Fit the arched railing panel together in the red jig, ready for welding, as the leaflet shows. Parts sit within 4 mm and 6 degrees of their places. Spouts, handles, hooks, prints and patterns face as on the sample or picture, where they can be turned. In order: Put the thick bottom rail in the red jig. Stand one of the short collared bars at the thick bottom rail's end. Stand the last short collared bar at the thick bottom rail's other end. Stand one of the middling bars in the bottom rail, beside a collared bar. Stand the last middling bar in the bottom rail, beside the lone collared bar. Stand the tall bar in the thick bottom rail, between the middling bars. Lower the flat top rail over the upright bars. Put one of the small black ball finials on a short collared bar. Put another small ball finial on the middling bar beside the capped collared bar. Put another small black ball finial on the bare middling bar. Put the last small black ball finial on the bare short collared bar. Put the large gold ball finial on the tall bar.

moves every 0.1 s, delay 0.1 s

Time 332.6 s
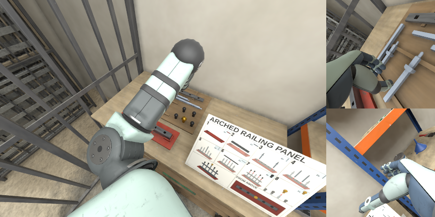C551 R625564226493499600599513507080t513490603i518589604m503590605r489590602e565591126 L502649390501600500576499435026t513480604i517441605m503441605r490440603e516545330 E554552

hold
hold
hold
hold
hold
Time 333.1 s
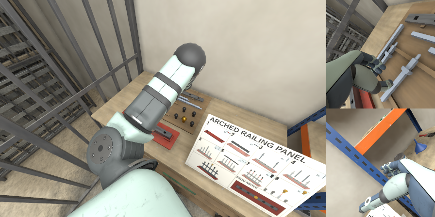C551 R625564226493499600599513507080t513490603i518589604m503590605r489590602e565592126 L504649391500600500577500437026t513480604i517441605m503441605r490440603e517546330 E554552

hold
L499500501
hold
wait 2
L499503499
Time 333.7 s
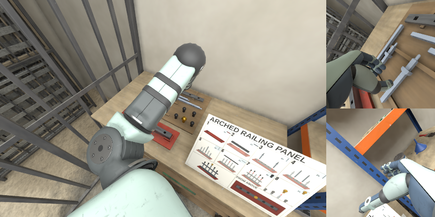C551 R625564226493499600599513507080t513490603i518589604m503590605r489590602e565591126 L504650391500600500577500437026t513480604i517441605m503441605r490440603e517547330 E554552

L499508499
L499514500
L499518500501500499500
L499520500
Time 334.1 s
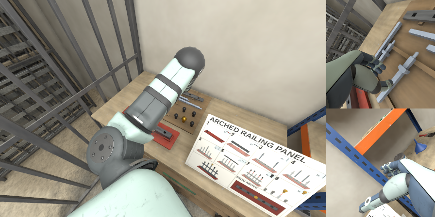C551 R625564226493499600599513507080t513490603i518589604m503590605r489590602e565591126 L504654391500600500577500437026t513480604i517441605m503441605r490440603e518550331 E554552

L499521500
L499517500
L499512499t500499500i500502500m500501500r500503500
L499507499t500496500i500505500m500505500r500506500
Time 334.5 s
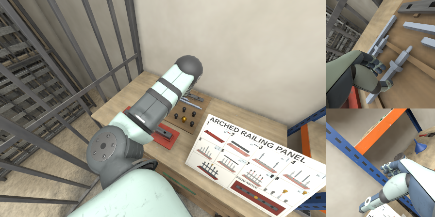C551 R625564226493499600599513507080t513490603i518589604m503590605r489590602e565591126 L504662391501600500577500437026t513480604i517441605m503441605r490440603e518557333 E554552

L499504500i500505500
Lt500496500i500505500m500505500r500506500
Lt500497500i500505500m500505500r500506500
Lt500497500i500505500m500505500r500506500
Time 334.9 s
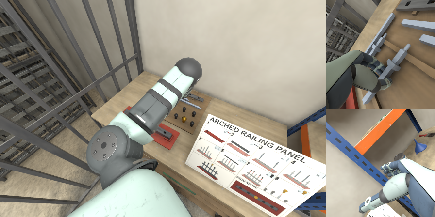C551 R625564226493499600599513507080t513490603i518589604m503590605r489590602e565592126 L504664391501600500577500437017t513476604i517447605m503446605r490447603e519559333 E554552

Lt500497500i500505500m500505500r500506499
Lt500497500i500506500m500505500r500506499
Lt500496500i500501500m500505500r500506500
Lt500501500m500505500
